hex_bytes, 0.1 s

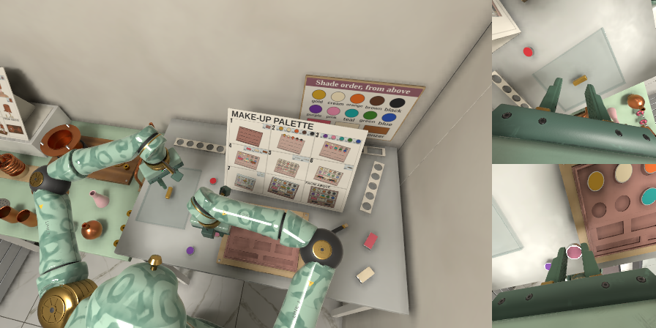R -136 861 278, -1 100 0, 97 1 -24, 24. L -280 793 423, 0 100 0, -82 0 -57, 40. Base. Camera 935, -4 86 52, 100 5 0

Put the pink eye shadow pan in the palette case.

88191980F7FC8097E4D9B800800800800800800A1E800800800
